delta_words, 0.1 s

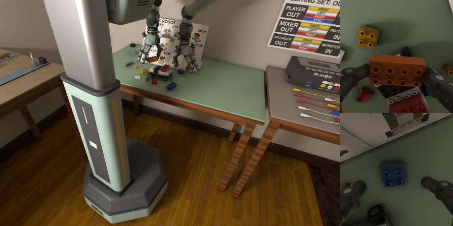R 112 512 1109, 1 100 -1, 79 -2 -61, 67, tips 0 -46 145, 23 101 130, 0 38 146, -23 101 130. L -77 463 1105, 0 100 0, 80 0 60, 57, tips 0 38 145, 23 -80 144, 0 -36 146, -23 -80 144. Base. Camera 1299, 4 63 78, 100 -7 0

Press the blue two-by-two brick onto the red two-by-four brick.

R up 1 tipaway 0 open 2t500502500i500502499m500504500r500502499 L right 22 down 2 near 27 ccw 19 close 15t500472492i500503501m500541485r500501501 B500500500
